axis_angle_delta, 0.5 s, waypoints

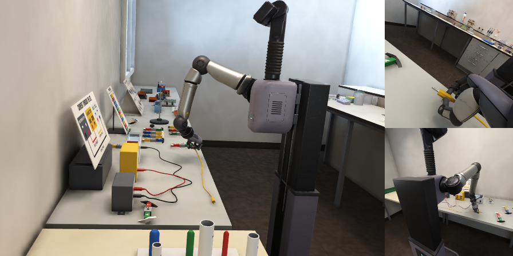R 317 -320 43, 6 -40 -91, -99 -10 -2, 2, tips 15 28 90, 15 47 91, 6 38 53, -8 30 53. Base. Camera 521 1433 568, -10 -97 -23, -99 9 6

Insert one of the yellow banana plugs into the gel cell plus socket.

position: 8.3 4.3 3.2; rotation: 0.17 -0.17 0.97 31.0; gripper: 0.1; thumb: 0.1 0.7 -0.2; index: 0.1 -0.7 -0.4; middle: 0.0 -0.1 0.1; ring: 0.0 0.0 0.0
base: 0.0 0.0 0.0
